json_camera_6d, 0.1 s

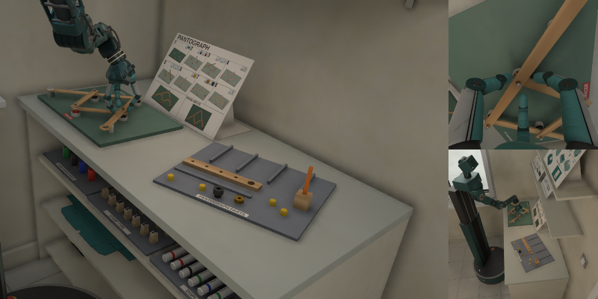R -354 -147 1491, -12 90 43, -99 -15 4, 43, tips 0 -30 153, 25 15 152, -26 15 152. Base. Camera 1393, 12 -90 -43
{"arm": {"position": [-0.354, -0.147, 1.491], "rotation": [-0.100, 0.417, -0.903, -0.988, -0.150, 0.041], "gripper": 0.043, "thumb": [0.000, -0.030, 0.153], "index": [0.025, 0.015, 0.152], "middle": [-0.026, 0.015, 0.152]}, "base": [0.000, 0.000, 0.000]}

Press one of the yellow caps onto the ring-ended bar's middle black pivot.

{"arm": {"position": [-0.344, -0.165, 1.476], "rotation": [-0.100, 0.417, -0.903, -0.988, -0.149, 0.040], "gripper": 0.036, "thumb": [0.000, -0.025, 0.153], "index": [0.021, 0.013, 0.152], "middle": [-0.022, 0.013, 0.152]}, "base": [0.000, 0.000, 0.000]}
